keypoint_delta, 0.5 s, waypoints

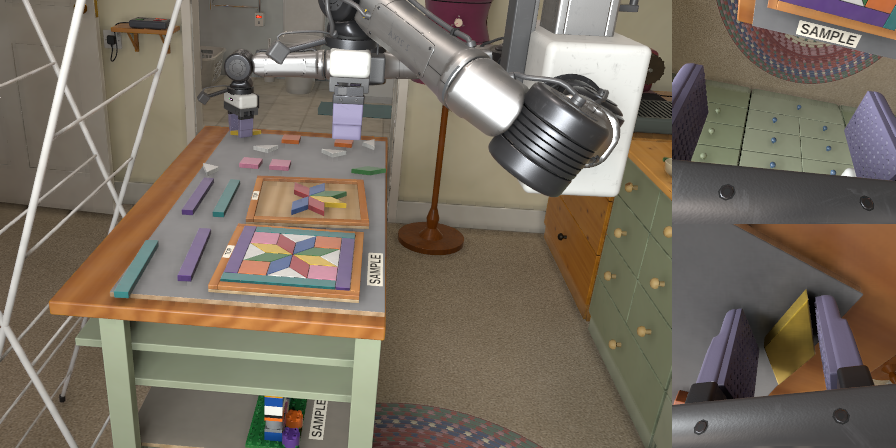R -231 535 1771, 0 100 0, -57 0 82, 41. L 27 263 943, 0 100 0, 2 0 100, 94. Base. Camera 1419, 2 41 91, 100 -5 0

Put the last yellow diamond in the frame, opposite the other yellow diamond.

R500500500494500508506500492 L501500500 B500501500
